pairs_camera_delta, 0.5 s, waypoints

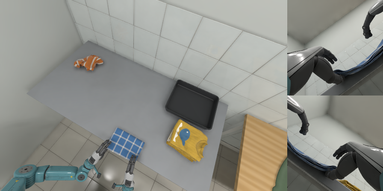R -65 385 788, 23 -73 65, 12 -64 -76, 55, tips 15 12 124, 21 81 125, 5 82 125. L -217 306 815, 60 -55 58, -20 60 77, 55, tips 15 -11 125, 21 -81 125, 4 -82 125. Base. Camera 1692, 7 -47 -88

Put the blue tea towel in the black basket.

R: position x=+0 y=+3 z=+5 rotation rx=+0.1 ry=+0.0 rz=+0.0 grip=-15 thumb thumb_x=+0 thumb_y=+7 thumb_z=+0 index index_x=+0 index_y=-10 index_z=+0 middle middle_x=+0 middle_y=-8 middle_z=+0 | L: position x=+0 y=+3 z=+5 rotation rx=+0.1 ry=+0.0 rz=+0.0 grip=-16 thumb thumb_x=+0 thumb_y=-7 thumb_z=+0 index index_x=+0 index_y=+10 index_z=+0 middle middle_x=+0 middle_y=+10 middle_z=+0 | base forward=+0 left=+0 turn_left=+0.0
